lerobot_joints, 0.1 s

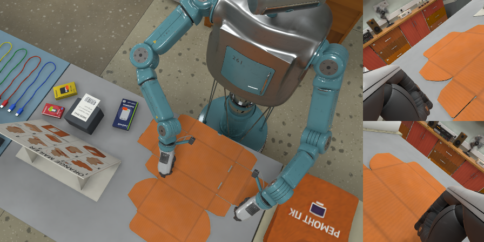R joints 71 24 -90 80 40 -49 65, 570 -64 890, -3 14 -99, 98 17 0, 0, tips 21 45 80, 17 48 125, 6 43 74. L joints 31 23 -12 89 37 -73 7, 558 235 917, -5 -23 -97, -99 17 1, 0, tips 21 -44 80, 18 -48 125, 6 -44 75. Torso joints 372. Base. Camera 800 155 2170, -32 -22 -92, -54 84 -1
{"right_j1.pos": 70.8, "right_j2.pos": 24.2, "right_j3.pos": -90.4, "right_j4.pos": 80.4, "right_j5.pos": 40.2, "right_j6.pos": -49.5, "right_j7.pos": 65.3, "right_grip.pos": 0, "right_thumb_x.pos": 21.0, "right_thumb_y.pos": 44.6, "right_thumb_z.pos": 80.1, "right_index_x.pos": 17.1, "right_index_y.pos": 48.1, "right_index_z.pos": 124.6, "right_middle_x.pos": 5.8, "right_middle_y.pos": 43.1, "right_middle_z.pos": 74.2, "left_j1.pos": 31.2, "left_j2.pos": 22.5, "left_j3.pos": -12.0, "left_j4.pos": 88.6, "left_j5.pos": 37.2, "left_j6.pos": -73.2, "left_j7.pos": 6.6, "left_grip.pos": 0, "left_thumb_x.pos": 21.0, "left_thumb_y.pos": -44.2, "left_thumb_z.pos": 80.3, "left_index_x.pos": 17.6, "left_index_y.pos": -47.8, "left_index_z.pos": 124.6, "left_middle_x.pos": 5.9, "left_middle_y.pos": -43.7, "left_middle_z.pos": 74.6, "t1.pos": 371.5, "forward.pos": 0.0, "left.pos": 0.0, "turn_left.pos": 0.0}

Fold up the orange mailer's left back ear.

{"right_j1.pos": 70.4, "right_j2.pos": 23.5, "right_j3.pos": -92.1, "right_j4.pos": 78.7, "right_j5.pos": 39.2, "right_j6.pos": -47.5, "right_j7.pos": 66.6, "right_grip.pos": 0, "right_thumb_x.pos": 20.9, "right_thumb_y.pos": 44.5, "right_thumb_z.pos": 80.0, "right_index_x.pos": 17.0, "right_index_y.pos": 47.9, "right_index_z.pos": 124.6, "right_middle_x.pos": 5.7, "right_middle_y.pos": 43.1, "right_middle_z.pos": 74.1, "left_j1.pos": 31.2, "left_j2.pos": 20.0, "left_j3.pos": -13.3, "left_j4.pos": 80.8, "left_j5.pos": 36.8, "left_j6.pos": -66.0, "left_j7.pos": 2.9, "left_grip.pos": 0, "left_thumb_x.pos": 21.8, "left_thumb_y.pos": -44.7, "left_thumb_z.pos": 80.4, "left_index_x.pos": 16.8, "left_index_y.pos": -48.4, "left_index_z.pos": 124.2, "left_middle_x.pos": 5.8, "left_middle_y.pos": -43.1, "left_middle_z.pos": 73.9, "t1.pos": 370.0, "forward.pos": 0.0, "left.pos": -0.1, "turn_left.pos": 0.0}
